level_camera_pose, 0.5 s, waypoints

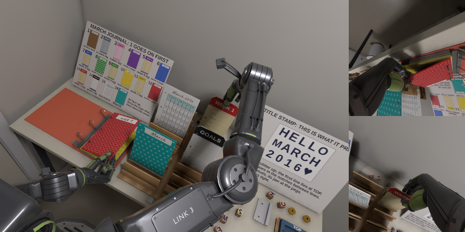R 297 562 540, -13 99 -7, 44 12 89, 15, tips 15 32 124, 24 62 126, 6 62 125, -10 40 66, -22 39 59. L -90 771 400, 46 -1 89, -39 -90 19, 0, tips 14 -41 124, 24 -50 126, 7 -53 125, -10 -43 56, -22 -42 51. Base. Camera 824, 15 77 62, 98 -19 0
R574641385487599493544512589015t500500500i500500500m500500500r500500500l500500500 L478693350546499589461410519000t500500500i500500500m500500500r500500500l500500500 B500500500

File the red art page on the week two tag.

R574641385487599493543512590000t500508500i500490500m500490500l500500499 L475691345546499589452415524011t500512500i501487500m500488500r500501501l500501500 B501500500
